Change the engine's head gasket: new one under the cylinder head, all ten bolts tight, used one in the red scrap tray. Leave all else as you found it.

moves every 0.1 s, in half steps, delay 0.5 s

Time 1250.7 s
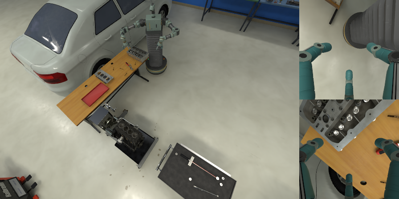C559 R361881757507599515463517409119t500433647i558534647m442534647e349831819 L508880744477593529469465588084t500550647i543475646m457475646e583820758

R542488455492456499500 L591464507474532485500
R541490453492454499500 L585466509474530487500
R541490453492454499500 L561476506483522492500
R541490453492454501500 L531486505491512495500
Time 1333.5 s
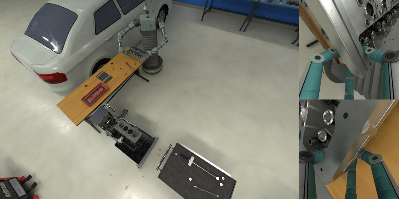C559 R353927771539578548448562441021t500466644i512507647m504506641e334843802 L450922750440568541443427538046t500536646i518488647m469483647e539858766

Li494505499
hold
Li494506499
Li497504498m501500500
Lt500486496i481513488m517510494
Lt500473489i468521473m533518483
Lt500465483i460526460m539522473
Li471524468m526517480
Ri458477461m525476466 Lt500469485i475525473m522517483
Lm522516484
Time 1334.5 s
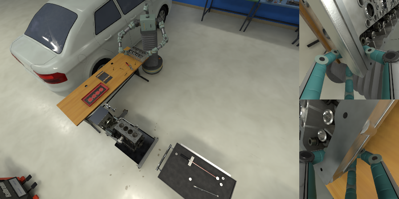C559 R353927771539578548448562441021t500466644i512506647m504506641e334843802 L450922750440569541443427538044t500537647i514489648m470483646e539858766

hold
hold
R497490512 L504492504504500502500
R497484512 L504486504
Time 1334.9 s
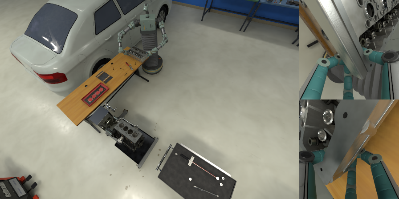C559 R353927771539578548448562441021t500466644i513506647m504506641e333843803 L450923750440569541443428539021t500530644i499490640m489490639e539858766

R497480510i458476460m525476465 L504482504
R497476510 L504476504
R497472510t500522491m523477471 L504474504
R497468510 L506470503
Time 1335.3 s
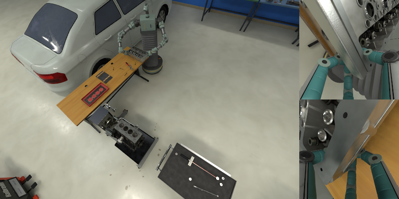C559 R353927771539578548448562441021t500466644i513506647m504506641e334843803 L450923750440570540443428540021t500530644i499490641m489490640e539858766

R497464510i457475459 L506466503
R495462509i457474458 L506464503t500472486i474528471m522519482
R495460509m523474470 L506460501
R495456509 L506458501
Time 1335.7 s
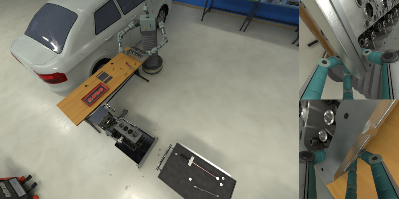C559 R353927771539578549448562441021t500468644i513508648m504508641e333842803 L450922750441570541442428540022t500528644i499488641m489488640e539857766

R497454506 L508454499
R496452504 L510450497
R494450503 L510446495
R494448503 L509442493i474531469m522523480
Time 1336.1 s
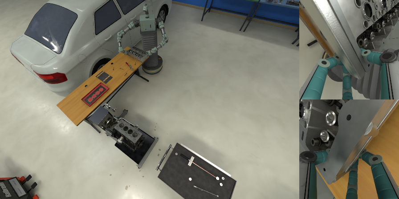C559 R353926771538578549448562441022t500472643i513510649m504511642e332841804 L449922751442570541442429539023t500526644i499486642m489486641e540856766

R494446503 L509440493
R492422497 L509440493
R490422497 L515420488
R490424497t500516492i457470456m523471468 L513420489
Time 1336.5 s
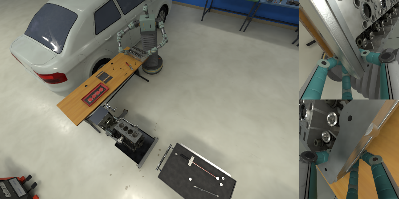C559 R354925772538578550448563442023t500473643i513512649m504513642e331840805 L449921752442570542442428539024t500525644i499485642m489484642e541856766

L515428488
R492454505
hold
hold
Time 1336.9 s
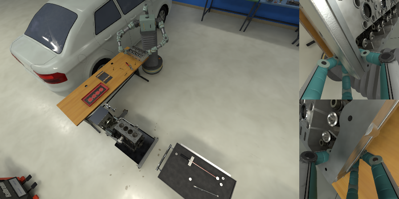C559 R353921772538578550448563442024t500473643i513513649m504514643e331838805 L449918752442570542443428539024t500525644i499485642m489484642e541855765

hold
R492454503 L513448491500498504500
R492446503508502495500 L515442492
R492434501506500495500 L515434492499498506500
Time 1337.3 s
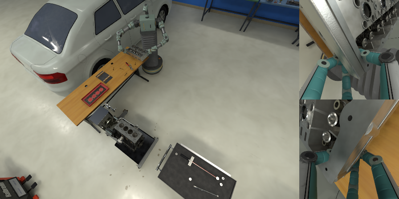C559 R353917771538578550448563442024t500473643i513513650m505514642e330836806 L449914751441569542443428539024t500525644i499485643m489484642e543852765

R492428501506500495500 L515428494497498506500
R494420501506500497500 L517422494497498506500
R494416503506500497500 L517418494497498506500
R494412503504500498500 L517414494497498506500
R494408503504498498500 L517412494495498509500
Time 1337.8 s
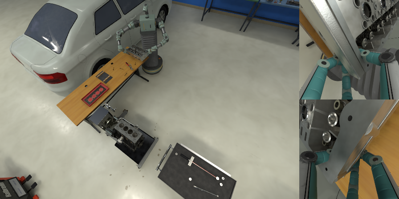C559 R353916771538578550448563442024t500473643i513513650m505514642e330835806 L449913751441569542443428539024t500525644i499485643m489484642e543852765

R494404501504498498500 L518410496495498507500
R496402500504498498500 L520408496495498509500
R494402499504498498500 L520406496495498507500
R496402500502498498500 L520406496493498509500
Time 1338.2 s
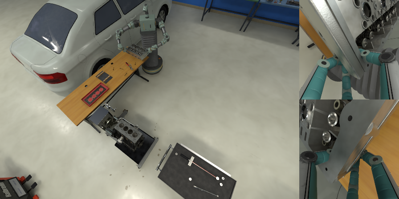C559 R354909771536580549447560440024t500473643i513513650m505514642e328832808 L450908752440569540444428541024t500525644i499485643m489484642e546849764

R502474502500500500500 L511480505500500500500
R502480502500500500500
hold
hold
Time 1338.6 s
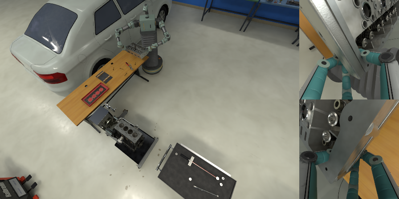C559 R354898771532582546446556438024t500472643i513513650m505514642e326826812 L450899752438569537446428543024t500525644i499485643m489484642e550844764

R497444494505502491500
hold
hold
hold
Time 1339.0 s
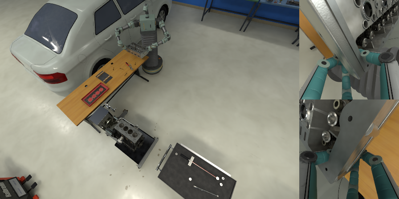C559 R354900771529585544445553436025t500473643i513513650m505514643e325826813 L451903754439570538445429544024t500523643i499484643m489482642e550844764

R500458496
hold
hold
hold
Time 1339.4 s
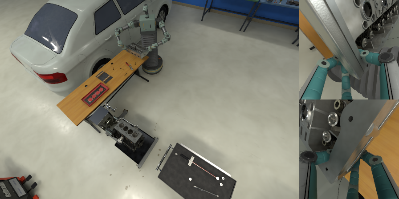C559 R354899771529585544445553436025t500473643i513513650m505514643e325826814 L450902754439570537446429545024t500523643i499484643m489482643e550846765

hold
R500454500 L510452495
R500452498 L510450495
R500448498 L509448493
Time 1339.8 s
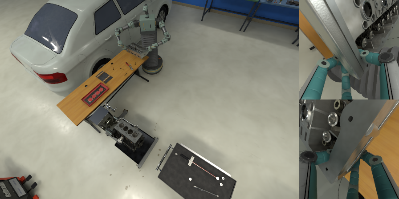C559 R354899771529585544444553436025t500473643i513513650m505515643e325826813 L450902754439569537446428544024t500523643i499484643m489482643e550846765

R500446496 L509446493
R500444498 L509444493500498502500
R500442498503500494500 L512442495
R500440498 L512440495
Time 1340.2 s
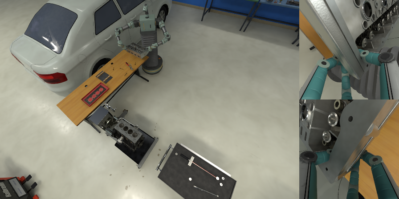C559 R354899771529585544444553436025t500473643i513513650m505515643e325826813 L450902754438569537446428544024t500523643i499484643m489482643e550846765

R502438498 L512438495500498502500
R500438498 L512436495
R500438496 L512438495500498504500
R500438496503500494500 L510438495
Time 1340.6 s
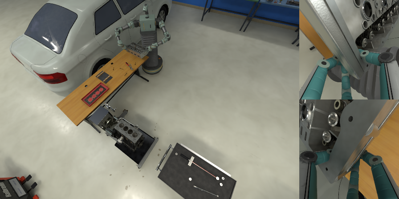C559 R354897771529585544444553436025t500473643i513514650m505515643e325825814 L450901753438569537446428545024t500523643i499484643m489482643e550845765

R500438498 L512440495
R500440498 L512438495500498502500
R500440498 L512438497
R500440498503500492500 L512438497498498502500
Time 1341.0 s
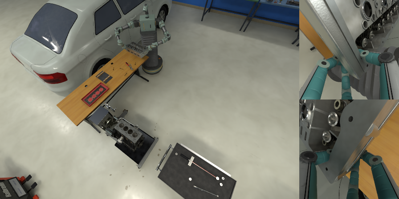C559 R354894771528585544444552435025t500473643i513513650m505514643e324824814 L450898753438570537447429545024t500523643i499484643m489482643e550843764

R500438498 L512438497
R500438498 L512438495
R502438498503500494500 L512440495
R502438498 L512440495
